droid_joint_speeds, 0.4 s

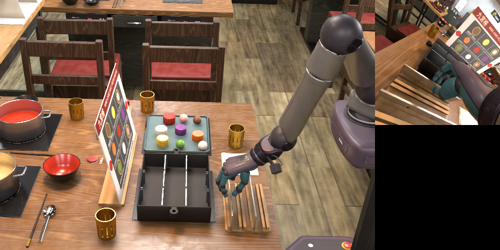R joints -43 49 -19 124 20 -30 15, 482 151 67, 13 0 -99, 99 0 13, 12, tips 15 33 124, 23 60 125, 6 61 125, -10 40 66, -22 39 59. Torso joints 698. Base. Camera 647 1340 1060, -2 -84 -54, -100 1 3

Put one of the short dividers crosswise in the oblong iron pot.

[0.01, 0.01, 0.00, 0.00, 0.00, -0.01, 0.00, 0.92, 0.000, 0.011, 0.000, 0.000, -0.010, 0.000, 0.000, -0.010, 0.000, 0.000, 0.000, 0.000, 0.000, 0.000, 0.000, 0.000, 0.000, 0.000, 0.000]
